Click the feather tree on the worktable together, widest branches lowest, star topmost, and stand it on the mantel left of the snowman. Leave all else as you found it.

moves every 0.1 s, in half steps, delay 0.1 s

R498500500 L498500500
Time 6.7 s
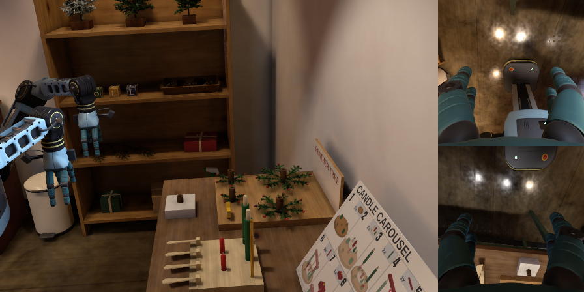C523 R380643513500600500482500598112t519434631i519566631m481566631r481434631e343607449 L382641588500600500518500402111t519566631i519434631m481434631r481566631e318602628

R498496500 L498496500
R498492500e502492502 L498492500e502494500
R498484500e502484500 L498484500e502484500
R498474500e502474500 L498474500e502474500
R498466500e502466500 L498466500e502466500
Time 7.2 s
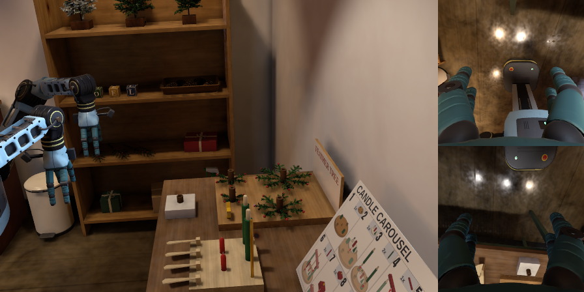C523 R380642513500600500482500598112t519434631i519566631m481566631r481434631e343606449 L382640588500600500518500402111t519566631i519434631m481434631r481566631e318601628

R498458500e500458502 L498458500e502458500
R498450500e500452502 L498450500e500452498
R496442500e500450502 L498442500e500450498
R496438500e502448504 L496438500e502450496
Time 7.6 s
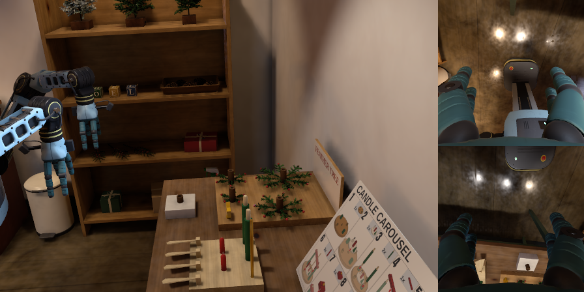C523 R380635513500600500482500598112t519434631i519566631m481566631r481434631e343598449 L382632588500600500518500402111t519566631i519434631m481434631r481566631e318594628

R498440500e502448504 L496440500e502450498
R498446502e502450502 L498446502e502450498
R498450502e502450502 L498450502e502450500
R498452500e502450500 L498452500e502450500
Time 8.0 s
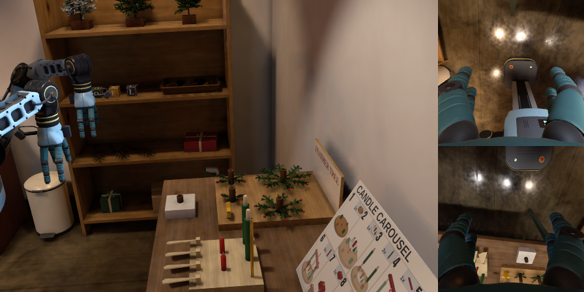C523 R380623513500600500482500598112t519434631i519566631m481566631r481434631e343587449 L382621588500600500518500402111t519566631i519434631m481434631r481566631e318582627

R498450500e502448500 L498450500e502450500
R498448500e502448500 L498448500e502450500
R498446500e502448502 L498446500e502448498
R498444500e502448502 L498446500e502448498
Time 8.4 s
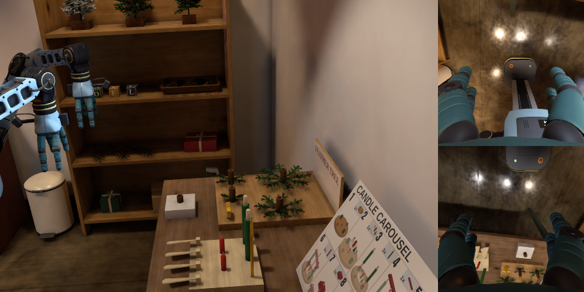C523 R380615513500600500482500598112t519434631i519566631m481566631r481434631e343580449 L382613588500600500518500402111t519566631i519434631m481434631r481566631e318575628

R498448500e502448502 L498448500e502448500
R498448500e500448502 L496446500e502448500
R498446500e500448502 L496446500e502450498
R498446500e502450502 L498446502e502450498
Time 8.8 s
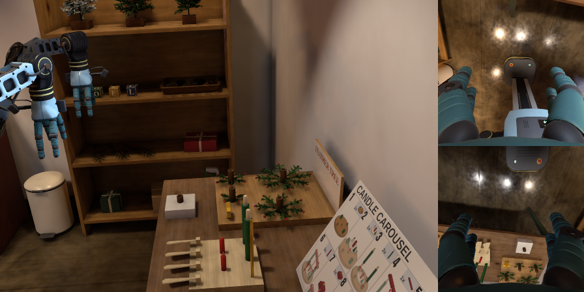C523 R380606513500600500482500598112t519434631i519566631m481566631r481434631e343570449 L382603588500600500518500402111t519566631i519434631m481434631r481566631e318566628

R498450500e502450502 L498450500e502450500
R498450500e502450502 L498448500e502450500
R498450500e502450502 L498450500e502450500
R496446500e502450502 L498448500e502450498
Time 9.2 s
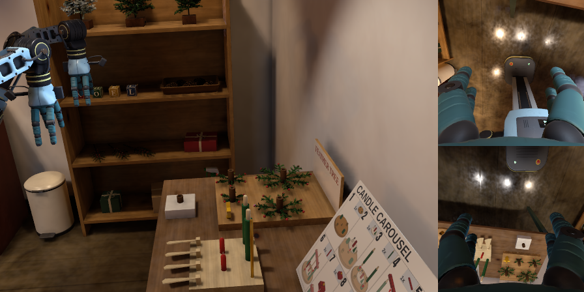C523 R380596513500600500482500598112t519434631i519566631m481566631r481434631e343561449 L382594588500600500518500402111t519566631i519434631m481434631r481566631e318556627

R496450500e502450502 L498450500e502450500
R496448500e502450502 L496448500e502450500
R498448500e502450502 L496448502e502450500
R498448502e502450502 L498448502e502450500
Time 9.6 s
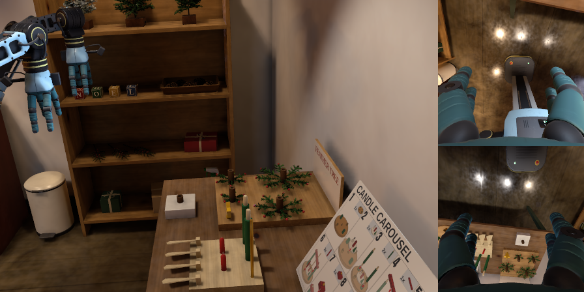C523 R380587513500600500482500598112t519434631i519566631m481566631r481434631e343552449 L382585588500600500518500402111t519566631i519434631m481434631r481566631e318547627

R498450502e502450502 L498450500e502450498
R498450500e502450502 L498450500e502450498
R498450500e500450502 L496450500e502450498
R496450500e500450500 L496452500e502452500
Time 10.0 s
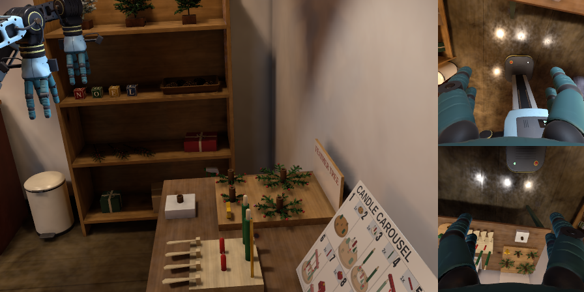C523 R380578513500600500482500598112t519434631i519566631m481566631r481434631e343543449 L382576588500600500518500402111t519566631i519434631m481434631r481566631e318538627

R496450500e502450502 L496450500e502452500
R496450500e502452500 L498450500e502452500
R498450500e502452500 L498450500e502452500
R498452500e502450502 L498452500e502452500
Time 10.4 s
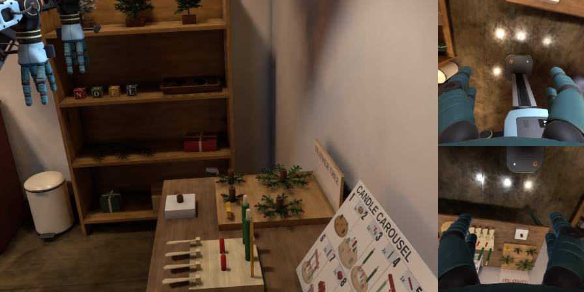C523 R380569513500600500482500598112t519434631i519566631m481566631r481434631e343534449 L382567588500600500518500402111t519566631i519434631m481434631r481566631e318529628

R498454500e502450500 L498454500e502452500
R498460500e502452498 L496460502e502452502
R498468500e502460498 L496468502e502460502
R496476500e502472500 L496476500e502472502
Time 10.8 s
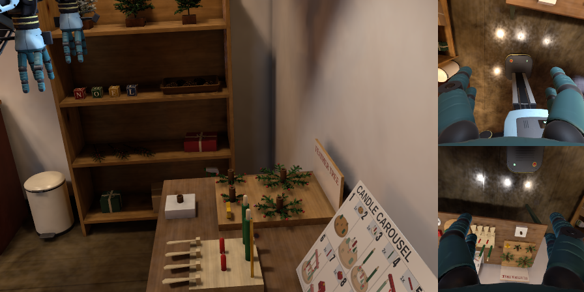C523 R380561513500600500482500598112t519434631i519566631m481566631r481434631e343525449 L382559588500600500518500402111t519566631i519434631m481434631r481566631e318520628

L498484500e502486498
L498492500
R498496500
hold
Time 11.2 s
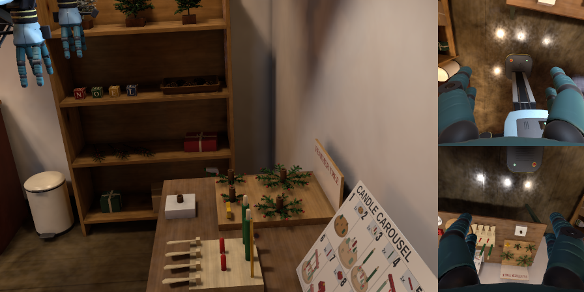C523 R380558513500600500482500598112t519434631i519566631m481566631r481434631e343521448 L382556588500600500518500402111t519566631i519434631m481434631r481566631e318516628

hold
hold
hold
B503499500
B508497499
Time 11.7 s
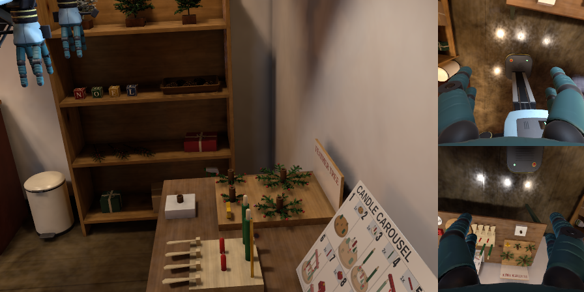C523 R380558513500600500482500598112t519434631i519566631m481566631r481434631e343522449 L382556588500600500518500402111t519566631i519434631m481434631r481566631e319516628

B514494498
B520492497
B525490496
R502500498 B530488495
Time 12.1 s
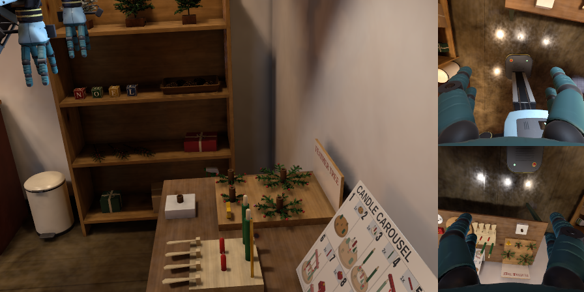C523 R385558512500600500483500598112t519434631i519566631m481566631r481434631e348522447 L387555587500600500517500402111t519566631i519434631m481434631r481566631e325517627

B535487495
B540485494
B544483493
B547481493
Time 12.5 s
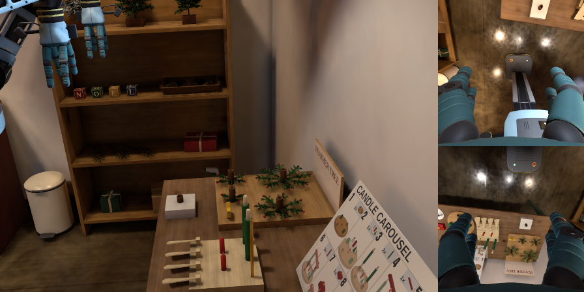C523 R400558507500600500484500599112t519434631i519566631m481566631r481434631e362521443 L404555582500600500516500401111t519566631i519434631m481434631r481566631e342517623

B550480493
B553479492
B555478491
B556478491
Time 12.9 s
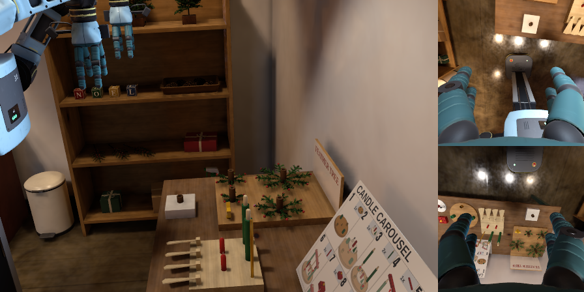C523 R423558499500600500487500599112t519434631i519566631m481566631r481434631e383521437 L428556574500600500513500401111t519566631i519434631m481434631r481566631e367517617

B557478491
B558477492
B558477492
B557478491
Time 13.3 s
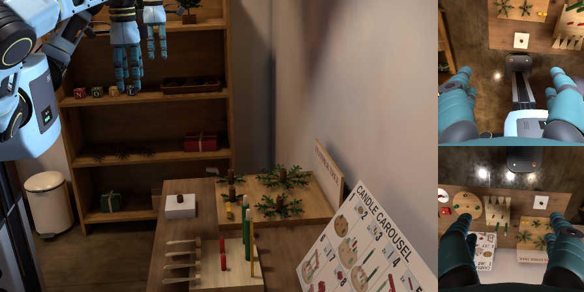C523 R448558490500600500489500599112t519434631i519566631m481566631r481434631e407521428 L455556565500600500511500401111t519566631i519434631m481434631r481566631e395516609

B555478491
B553479492
B551480493
B548481493
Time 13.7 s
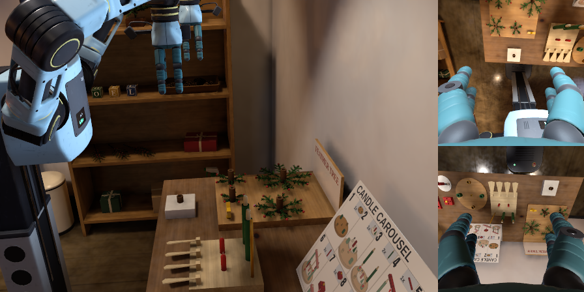C523 R473558480500600500492500600112t519434631i519566631m481566631r481434631e429521420 L482556555500600500508500400111t519566631i519434631m481434631r481566631e422516601

B544483493
B540485494
B536486494
B531487495
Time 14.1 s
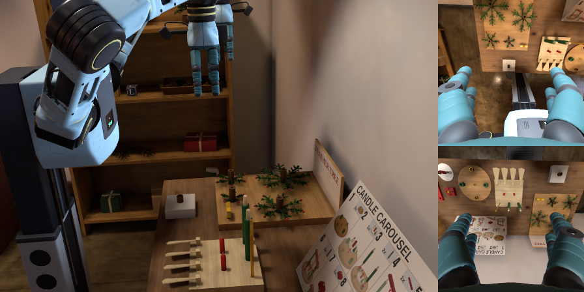C523 R492558472500600500494500600112t519434631i519566631m481566631r481434631e447521413 L503556547500600500506500400111t519566631i519434631m481434631r481566631e444516594

B526490496
B520492497
B515494498
B509496499
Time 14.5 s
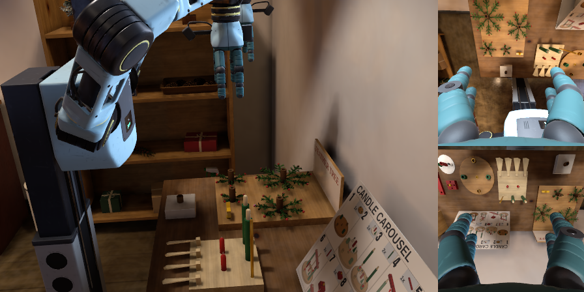C523 R504558467500600500495500600112t519434631i519566631m481566631r481434631e458521408 L515556541500600500505500400111t519566631i519434631m481434631r481566631e457516589

hold
hold
hold
E509507
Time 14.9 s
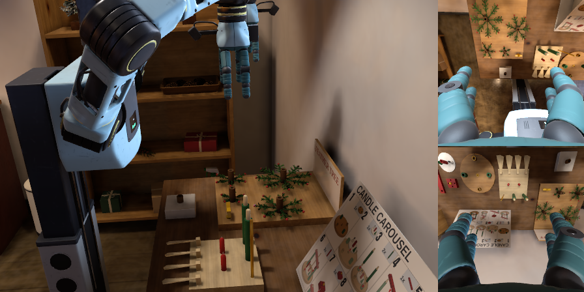C523 R505558466500600500495500600112t519434631i519566631m481566631r481434631e460521407 L517555540500600500505500400111t519566631i519434631m481434631r481566631e459516588

E533527
E565554
E593576
E604585
